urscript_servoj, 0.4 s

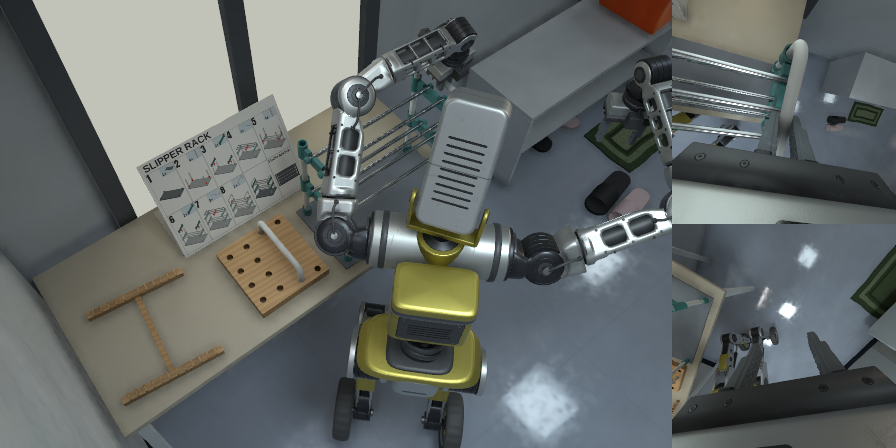R joints 147 64 -118 89 114 -115 24, 379 -393 409, 0 0 -100, 0 -100 0, 64. L joints 126 3 -109 60 117 -89 99, 529 13 377, 24 4 -97, 71 -69 14, 16. Torso joints 335. Base. Camera -674 120 1573, 53 7 -85, 14 -99 0
servoj([2.5690, 1.1135, -2.0512, 1.5464, 1.9843, -2.0142, 0.4188]) # right
rq_move(108) # right
servoj([2.2069, 0.0596, -1.9052, 1.0539, 2.0397, -1.5517, 1.7250]) # left
rq_move(219) # left
set_torso([0.335])
set_base([0.000, 0.000, 0.0000])

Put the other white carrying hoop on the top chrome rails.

servoj([2.2087, 0.0580, -1.9034, 1.0484, 2.0406, -1.5560, 1.7223]) # left
rq_move(168) # left
set_base([0.000, 0.000, -0.0002])
